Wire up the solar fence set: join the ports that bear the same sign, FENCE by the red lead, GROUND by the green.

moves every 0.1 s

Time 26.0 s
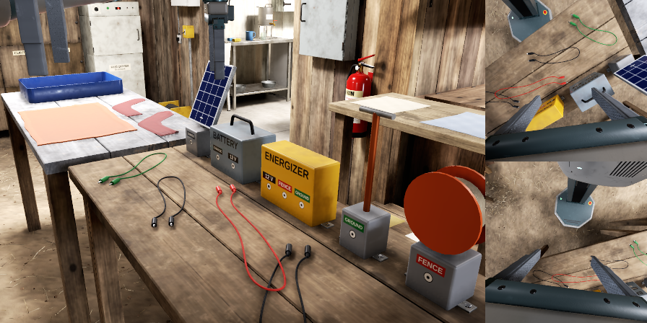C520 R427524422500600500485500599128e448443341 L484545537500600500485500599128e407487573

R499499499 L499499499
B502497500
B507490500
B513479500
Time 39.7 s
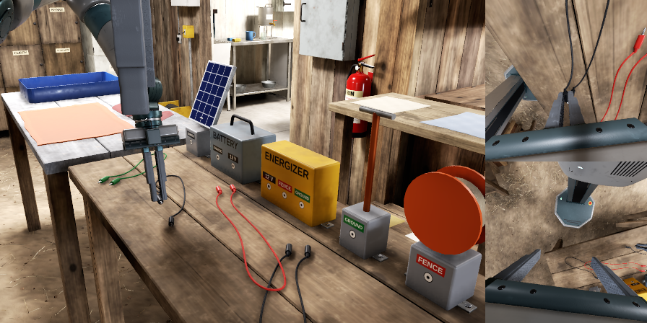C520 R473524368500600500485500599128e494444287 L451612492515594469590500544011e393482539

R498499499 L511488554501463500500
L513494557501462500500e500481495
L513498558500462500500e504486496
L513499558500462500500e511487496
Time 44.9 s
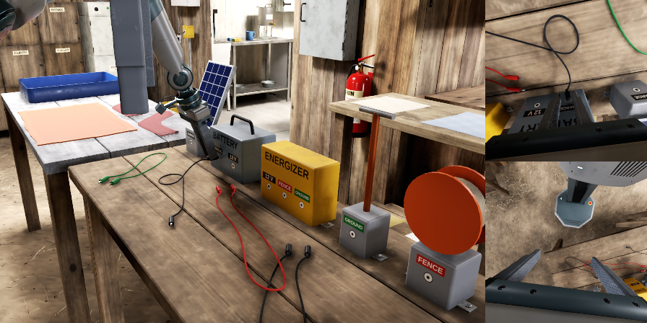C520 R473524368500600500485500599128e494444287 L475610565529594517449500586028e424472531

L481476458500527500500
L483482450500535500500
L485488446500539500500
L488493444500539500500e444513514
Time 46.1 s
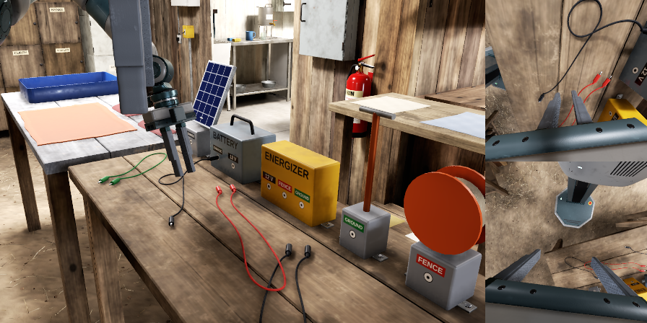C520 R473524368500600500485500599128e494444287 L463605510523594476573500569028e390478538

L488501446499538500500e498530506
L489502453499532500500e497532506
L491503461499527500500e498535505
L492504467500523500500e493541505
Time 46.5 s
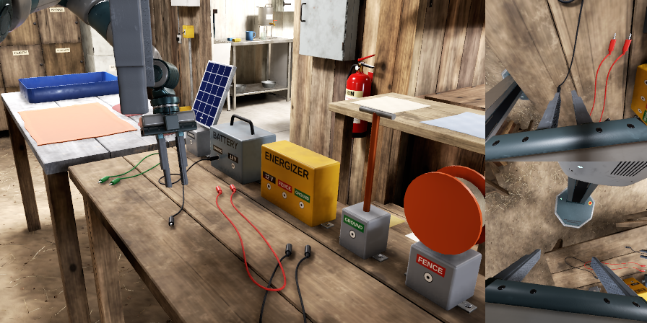C520 R473524368500600500485500599128e494444287 L460606494512594468593500536028e390488540

L492504473500520500500e493539504
L493506479500515500500e501525503
L495508484500511500500e514507501
L496509485500509500500e529488499
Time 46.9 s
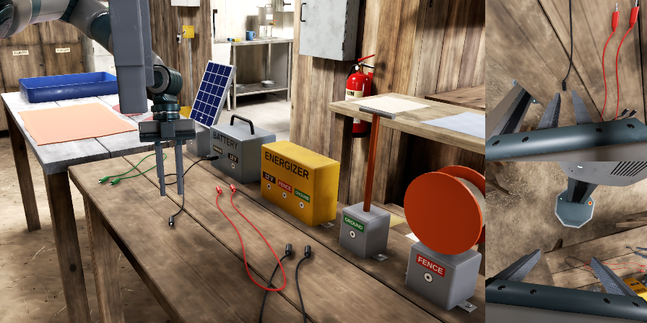C520 R473524368500600500485500599128e494444287 L458608488506594467598500520028e390498541

L497508487500508499500e530483498
L498504491e521488498
Le509495499
L498499498
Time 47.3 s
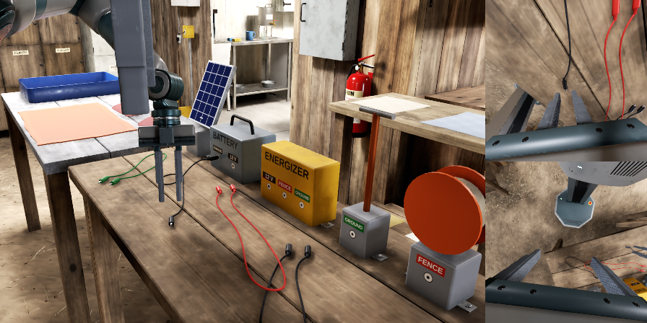C520 R473524368500600500485500599128e494444287 L458610485505594466599500513028e397493540

hold
L499499499
hold
hold
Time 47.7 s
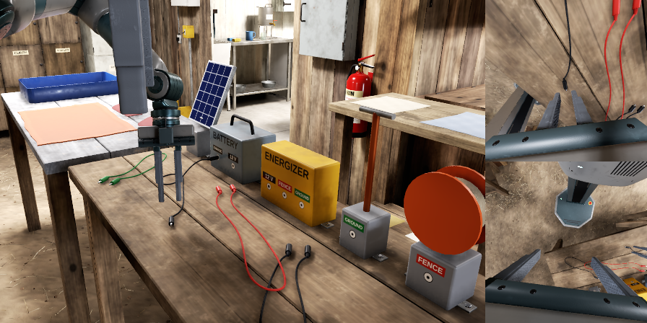C520 R473524368500600500485500599128e494444287 L458611485505594466599500513028e397493540

L499510499
L499521500500499500500
L499528499
L499528499
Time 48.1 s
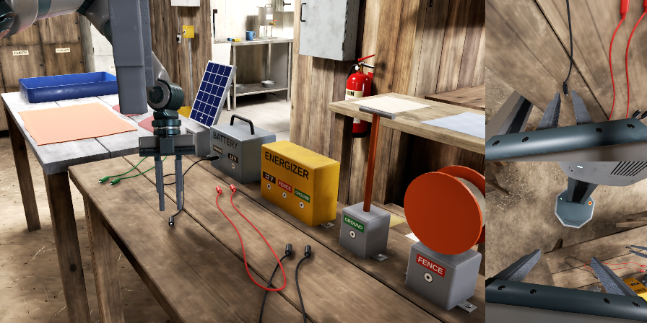C520 R473524368500600500485500599128e494444287 L458618485505594466599500514028e403493540

L499523499
L499517499e523501496
L499510499e520497496
L499505499e517496496
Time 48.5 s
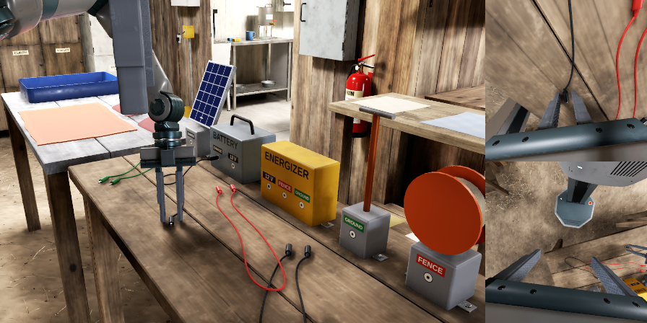C520 R473524368500600500485500599128e494444287 L458624485505594466599500514028e411494538

Le512495497
hold
hold
hold
hold
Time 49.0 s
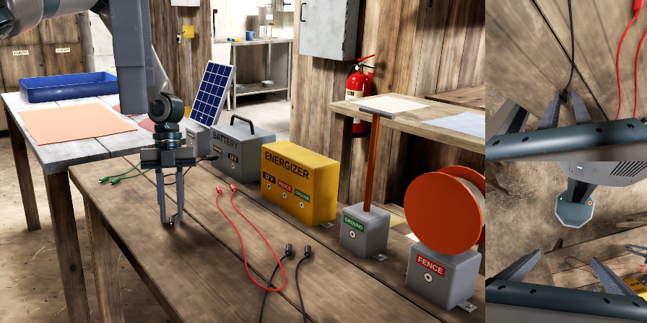C520 R473524368500600500485500599128e494444287 L458624485505594466599500514028e414492538

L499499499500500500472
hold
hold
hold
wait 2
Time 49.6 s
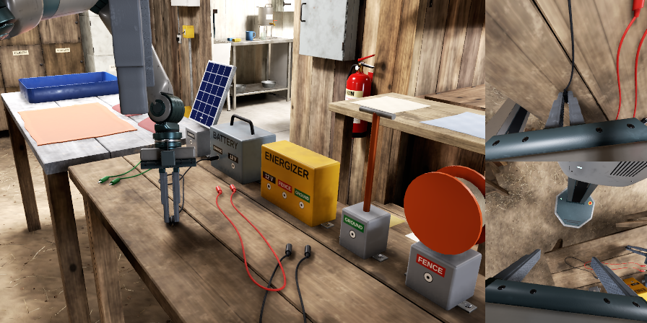C520 R473524368500600500485500599128e494444287 L458624485505594466599500514011e414492538

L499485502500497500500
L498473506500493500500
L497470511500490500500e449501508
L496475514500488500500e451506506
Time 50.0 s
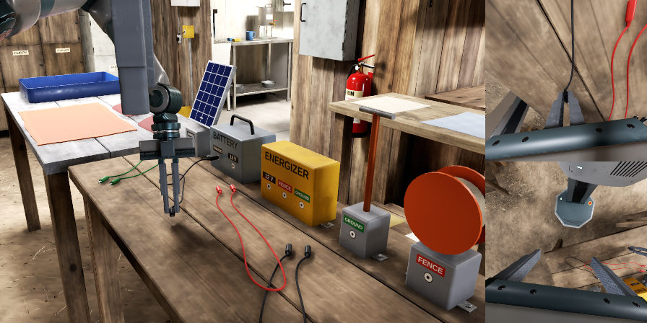C520 R473524368500600500485500599128e494444287 L458618487507594466598500520012e404491539

L496481516500488500500e463501503
L497483517500488500500e482488499
L497484519500487501500e494473497
L495486532501482501500e501461494
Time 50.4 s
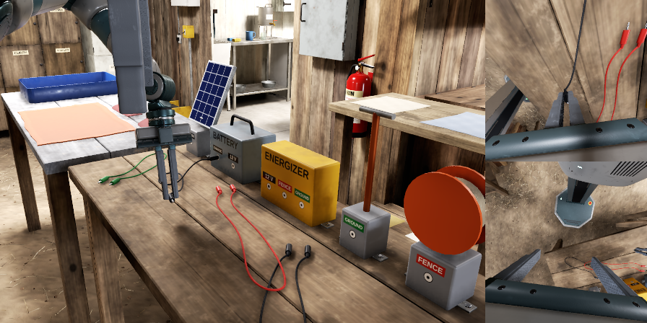C520 R473524368500600500485500599128e494444287 L457612493512594467594500535012e394488540

L492488549501475500500e494461493
L490491565501469500500e484468494
L488495574500466500500e477481496
L487498577500464500500
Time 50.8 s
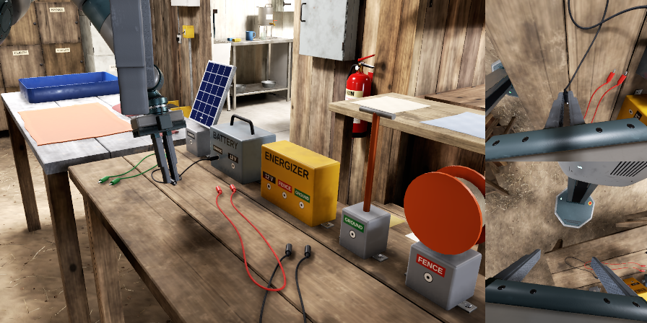C520 R473524368500600500485500599128e494444287 L455609509521594472580500559012e389477538

L486499578501464500500
L486499578501463501500
L486499578501464501500
L486499578501463501500e490504500
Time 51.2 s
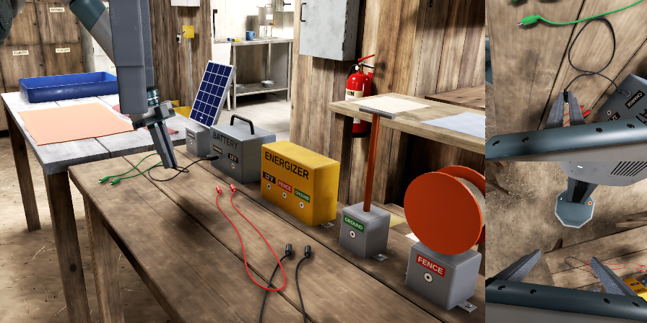C520 R473524368500600500485500599128e494444287 L450609540531594485543501590012e381476537

L486499578501464500500e496506501
L485499579501463500500e497507501
L485499579501463500500e497511502
L486500578501463500500
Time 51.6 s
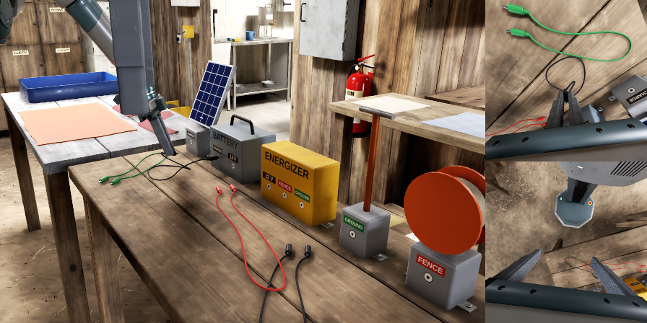C520 R473524368500600500485500599128e494444287 L445609568534594499500501600012e379479537

L488501578501464500500
L494504573501465500500
L501508567501468500500
L509511553501475500500
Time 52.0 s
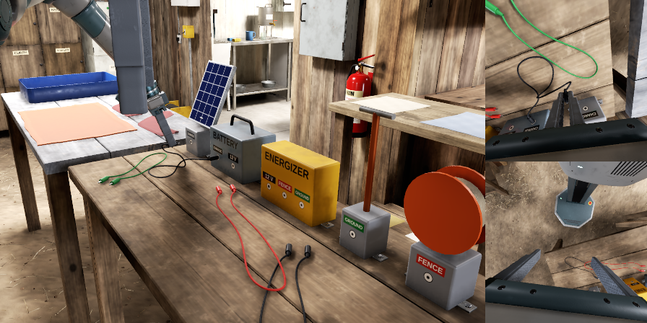C520 R473524368500600500485500599128e494444287 L443610594532594513460501591012e382487539

L514513538501483500500e510544505
L511510523501491500500
L505505511
L500500503501498500500
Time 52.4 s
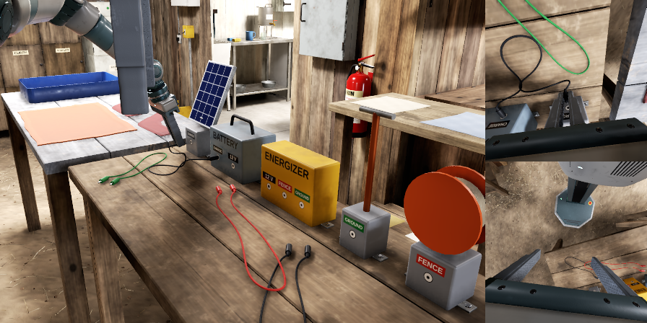C520 R473524368500600500485500599128e494444286 L447615604529594517446501584012e384499540

hold
L498498498501500500500
hold
hold
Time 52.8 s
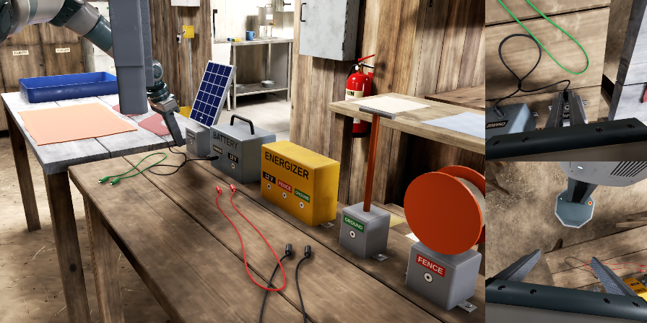C520 R473524368500600500485500599128e494444286 L447615605529594519445500584012e384499540

hold
hold
hold
L498497497
hold
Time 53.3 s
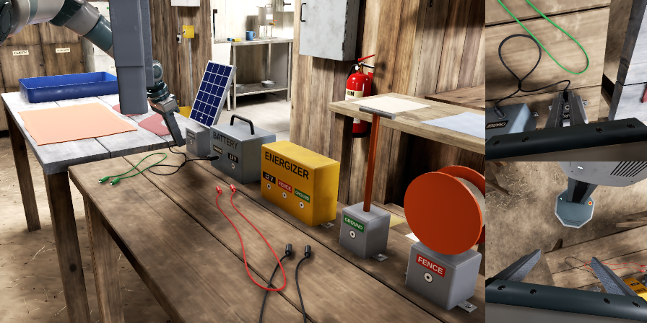C520 R473524368500600500485500599128e494444286 L447615605529594519446500584012e384499540

hold
hold
L500497499
L503497500
L505498501
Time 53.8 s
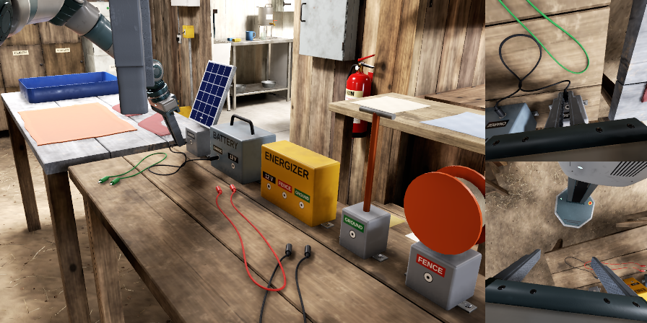C520 R473524368500600500485500599128e494444286 L448614605529594519446500584012e384499540

L505498501
L505498502
L504497503
L504498502
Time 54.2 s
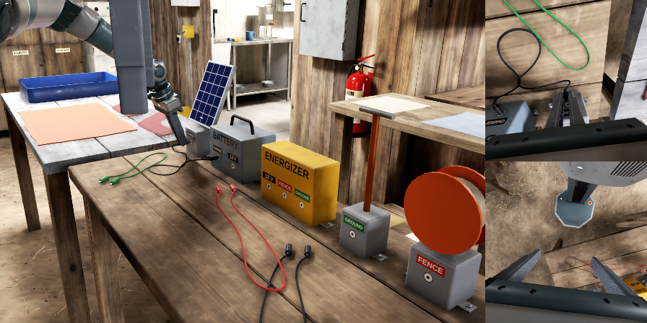C520 R473524368500600500485500599128e494444286 L450614606529594519446500584012e383503540

L505498503
L505497503
L507497503
L508497504
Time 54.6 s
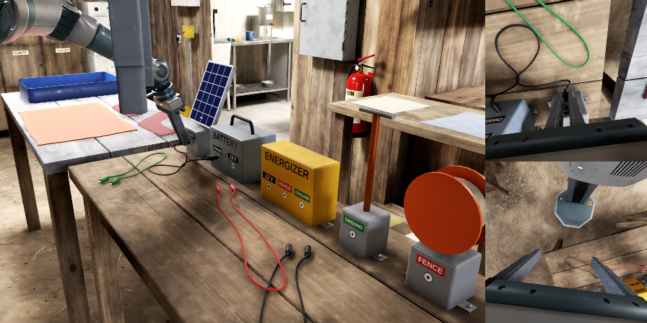C520 R473524368500600500485500599128e494444286 L451614607528594518446500584012e381509540

L509497505
L510498506
L509498505
hold
